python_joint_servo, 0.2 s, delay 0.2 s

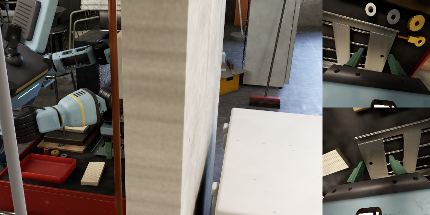R joints 127 29 -92 80 -82 93 -129, 584 -165 19, 0 1 -100, -1 100 1, 71. L joints 134 19 -103 75 107 -86 54, 582 98 20, -1 -1 -100, -1 100 -1, 71. Torso joints 386. Base. Camera 1052 -1462 798, -20 89 -40, 98 22 1
right.servo_j([2.223, 0.509, -1.603, 1.403, -1.440, 1.629, -2.258])
right.gripper.move(0.071)
left.servo_j([2.340, 0.334, -1.794, 1.316, 1.872, -1.508, 0.951])
left.gripper.move(0.071)
torso.move(0.386)
base.move(0.000, 0.000, 0.000)

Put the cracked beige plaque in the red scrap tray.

right.servo_j([2.259, 0.504, -1.580, 1.406, -1.413, 1.669, -2.242])
left.servo_j([2.353, 0.337, -1.783, 1.311, 1.880, -1.527, 0.948])
